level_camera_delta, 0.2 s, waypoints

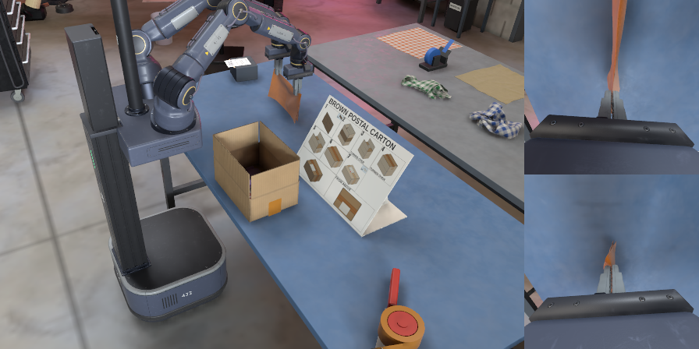R 150 944 1783, 0 100 0, -92 0 -39, 2. L 78 944 1968, 0 100 0, -92 0 -38, 2. Base. Camera 1083, 0 61 79, 100 -1 0

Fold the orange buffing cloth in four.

R500491499500500500501 L500492501500500500502 B500500500
